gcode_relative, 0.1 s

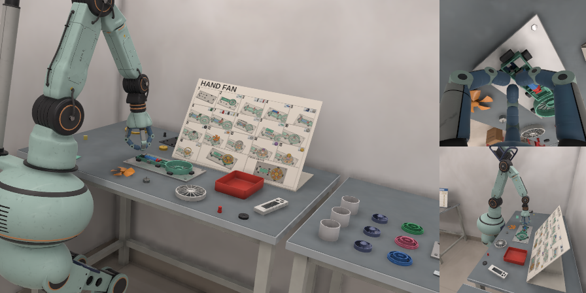R 306 -67 48, 4 -13 -99, 35 -93 13, 9, tips 0 -13 132, 11 7 132, -11 6 132. Base. Camera -1092 -1137 646, 84 44 -30, 49 -87 9

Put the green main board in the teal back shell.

G91 G1 X4.7 Y2.8 Z1.9 A0.0 B0.0 C0.5 S9.2
